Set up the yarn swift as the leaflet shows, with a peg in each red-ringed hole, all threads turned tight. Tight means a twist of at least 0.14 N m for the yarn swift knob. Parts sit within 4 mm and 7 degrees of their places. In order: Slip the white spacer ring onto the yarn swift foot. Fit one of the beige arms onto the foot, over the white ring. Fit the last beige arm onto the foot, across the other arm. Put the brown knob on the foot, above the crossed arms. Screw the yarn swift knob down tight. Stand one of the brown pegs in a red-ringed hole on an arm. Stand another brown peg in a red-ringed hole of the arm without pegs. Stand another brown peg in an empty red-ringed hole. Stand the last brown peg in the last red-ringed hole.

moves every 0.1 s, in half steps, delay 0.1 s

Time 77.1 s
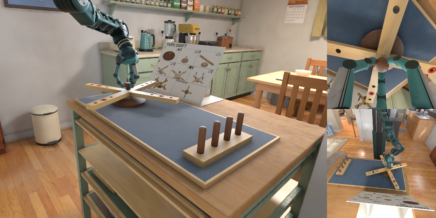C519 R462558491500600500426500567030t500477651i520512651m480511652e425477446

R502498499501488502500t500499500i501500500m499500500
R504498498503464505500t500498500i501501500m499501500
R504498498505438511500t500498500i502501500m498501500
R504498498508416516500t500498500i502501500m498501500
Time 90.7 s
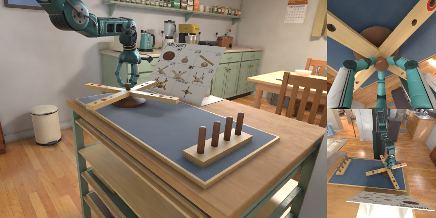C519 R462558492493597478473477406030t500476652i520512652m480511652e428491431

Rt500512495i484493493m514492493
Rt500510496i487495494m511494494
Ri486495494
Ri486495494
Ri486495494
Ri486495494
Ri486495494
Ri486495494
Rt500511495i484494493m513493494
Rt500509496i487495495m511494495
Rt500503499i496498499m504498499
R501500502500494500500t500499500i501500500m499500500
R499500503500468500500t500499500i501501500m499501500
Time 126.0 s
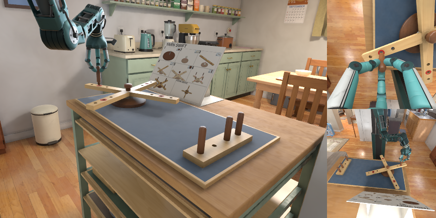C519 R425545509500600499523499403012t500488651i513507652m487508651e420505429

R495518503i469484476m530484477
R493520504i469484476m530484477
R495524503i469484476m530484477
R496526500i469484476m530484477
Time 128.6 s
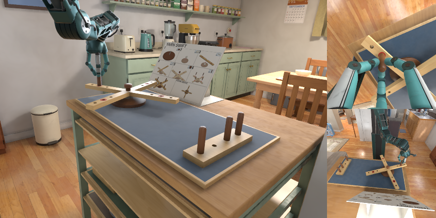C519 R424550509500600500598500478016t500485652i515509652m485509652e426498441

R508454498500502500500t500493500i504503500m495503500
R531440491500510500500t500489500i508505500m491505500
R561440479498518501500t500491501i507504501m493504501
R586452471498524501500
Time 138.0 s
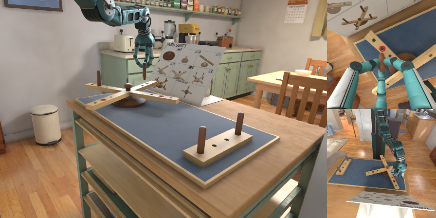C519 R477541528500600500479500402012t500488651i513508652m487508652e444483452

hold
hold
hold
hold
R509508500
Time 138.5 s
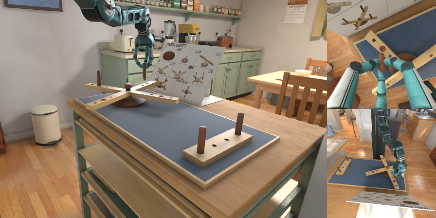C519 R477542528500600500480500402012t500488651i513508652m487508652e444483452

R518514500t500523486i469483476m530484477
R518518500i469483476m530484477
R512516501i469484476m530484477
R504516500i469484476m530484477
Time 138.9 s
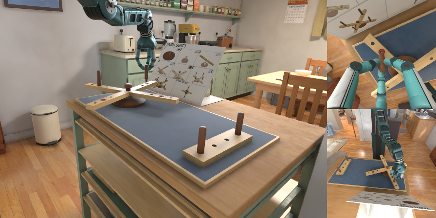C519 R480545528500600500479500402012t500488652i513508652m487508652e446482452

R503514501500498500500i469484476m530484477
R502516504i469484476m531484477
R502520508i469484476m531484477
R501524506i469484476m531484477
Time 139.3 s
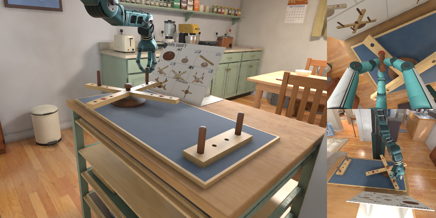C519 R481548528500600500480500402012t500488652i513508652m487508652e447480453

R501526502i469484476m530484477
R499528498i469484476m530484477
R499530498500498500500i469484476m530484477
R499526498498482501500i469484476m530484478
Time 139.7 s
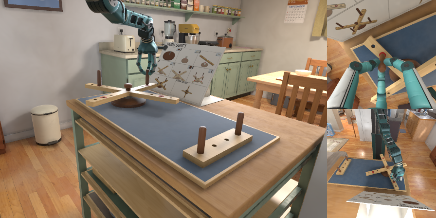C519 R481550529500600500480500402012t500488652i513507651m487508651e448476456

R499522498498472501500i469484476m530484478
R499516498498504501500i469484476m530484478
R498516496498544501500i469484476m530484478
R497514495500518500500i469484476m530484478
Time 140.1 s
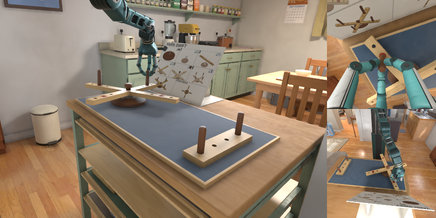C519 R481552530500600500483500401012t500488652i513507651m487508651e449473457

R496514497500466500500i469484476m530484478
R499514498500478500500i469484476m530484478
R501512497500532500500i469484476m530485478
R500506496i469484476m530485478
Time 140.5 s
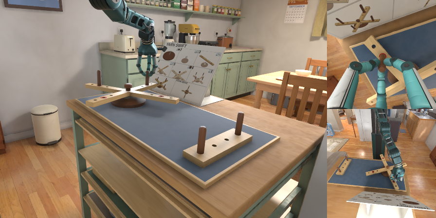C519 R481552529500600500485500401012t500488652i513507651m487508651e449474457

R495494496498502501500i469484476m530485478
R495492496498474501500i469484476m530485478
R497490495500464500500i469484476m530485478
R500492496503472501500i469484476m530485478
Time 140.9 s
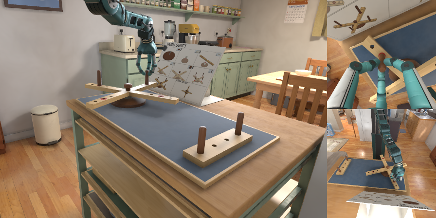C519 R480551529500600499484499401012t500488652i513507651m487508651e447478455

R501494497501486502500i469484476m530485478
R501496497500496500500i469484476m530485478
Ri469484476m530485478
Ri469484476m530485478
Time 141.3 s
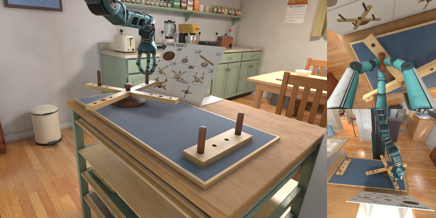C519 R481550528500600500494500400012t500488652i513507651m487508651e448478454

Ri469484476m530485478
Ri469484476m530485477
Ri469484476m530485477
R501498497i469484476m530485478
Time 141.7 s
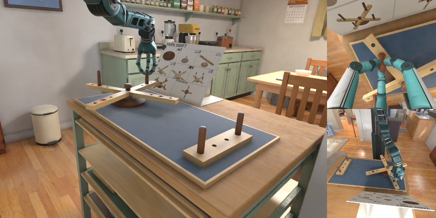C519 R480550528500600500494500400012t500488652i513507651m487508651e448479454

R501500497498500501500i469484476m530485478
Ri469484476m530485478
Ri469484476m530485478
Ri469484476m530485477
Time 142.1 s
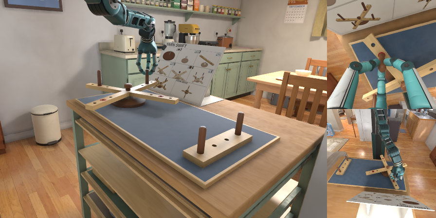C519 R481550528500600499494499400012t500488652i513507651m487508651e449478454

Rt500515492i478489486m521489487
Rt500504499i494497498m505497498
Rt500499500i501500500m499500500
Rt500499500
R499492498t500499499i501501499m499501499
R499470498t500498499i501501499m499501499
R503448489t500492500i506503500m494503500
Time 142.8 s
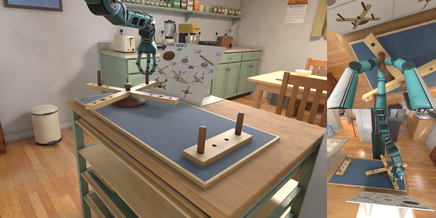C519 R481549528500600499494499400017t500485652i515509652m484509652e448479454

R513434460500502500500t500488500i509505500m490506500
R522440425500506500500t500491501i507504501m493504501
R530456401500508500500m497502501
R534472392500508500500t500498500
